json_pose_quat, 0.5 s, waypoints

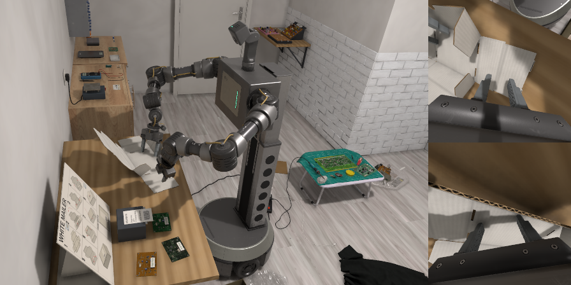R 530 -107 17, 25 24 -94, -70 72 0, 70. L 535 164 55, 7 -43 -90, -14 89 -43, 36. Base. Camera 927 1504 1139, -37 -76 -53, -92 39 8
{"right": {"position": [0.530, -0.107, 0.017], "rotation": [0.166, -0.369, 0.912, 0.067], "gripper": 0.070}, "left": {"position": [0.535, 0.164, 0.055], "rotation": [0.018, -0.075, 0.972, -0.222], "gripper": 0.036}, "base": [0.000, 0.000, 0.000]}

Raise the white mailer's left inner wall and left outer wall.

{"right": {"position": [0.530, -0.108, 0.006], "rotation": [0.160, -0.373, 0.912, 0.066]}, "left": {"position": [0.527, 0.195, 0.033], "rotation": [0.005, -0.077, 0.995, -0.060], "gripper": 0.058}, "base": [0.000, 0.000, 0.001]}
